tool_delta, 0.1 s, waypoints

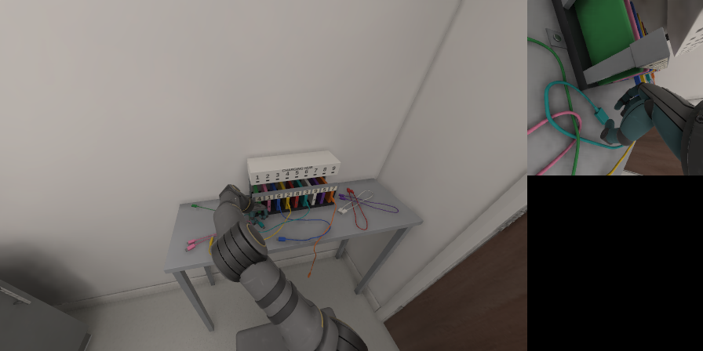R -10 618 502, 16 96 -23, 82 0 57, 12, tips 14 22 91, 14 57 92, 5 36 62. Base. Camera 1504, 0 59 81, 100 0 0

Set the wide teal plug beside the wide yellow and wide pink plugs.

R507502518499500498499t500499499i500499500m500501500 B500500500
